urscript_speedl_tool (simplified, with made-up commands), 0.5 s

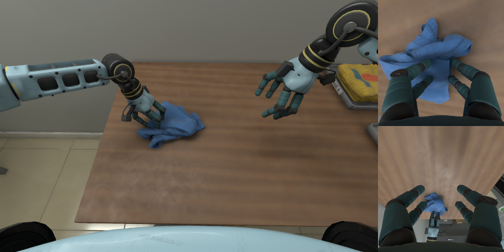R 220 364 307, -29 96 -1, 2 0 -100, 59, tips 19 -38 131, 19 38 131, -19 37 131, -19 -37 131. L -127 506 345, 27 96 -9, -92 28 28, 33, tips 19 25 130, 19 -24 130, -19 -23 130, -19 23 130. Base. Head 0 57. Camera 544, 0 84 54, 100 0 0

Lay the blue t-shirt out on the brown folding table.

right: speedl(in_tool([0.000, 0.000, 0.000, 0.00, 0.00, 0.00]), a=5)
right: rq_move(120)
right: set_thumb([0.000, 0.000, 0.000])
right: set_index([0.000, 0.000, 0.000])
right: set_middle([0.000, 0.000, 0.000])
right: set_ring([0.000, 0.000, 0.000])
left: speedl(in_tool([0.000, 0.000, 0.000, 0.00, 0.00, 0.00]), a=5)
left: rq_move(255)
left: set_thumb([0.000, -0.054, -0.021])
left: set_index([0.000, 0.071, -0.037])
left: set_middle([0.000, 0.072, -0.038])
left: set_ring([0.000, -0.072, -0.038])
set_base([0.000, 0.000, 0.000])
set_head([0.00, 0.00])
